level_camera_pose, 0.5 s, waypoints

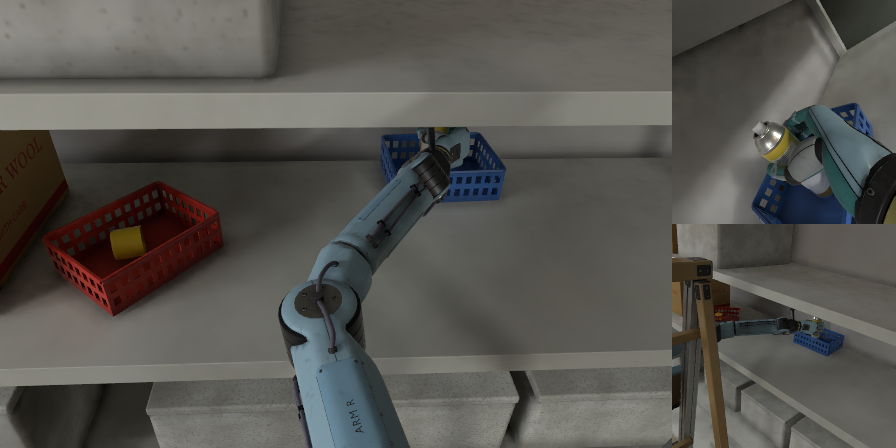R 225 477 1016, -23 15 96, 97 -6 24, 50, tips 15 14 124, 21 78 125, 4 79 126, -13 79 122, -28 74 109. Camera 617, 1 59 81, 100 -1 0
R556619504477515596597494524050t500500500i500500500m500500500r500500500l500500500

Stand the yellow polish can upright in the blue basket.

R556619503477515596597494524053t500499500i500502500m500501500r500502500l500502500
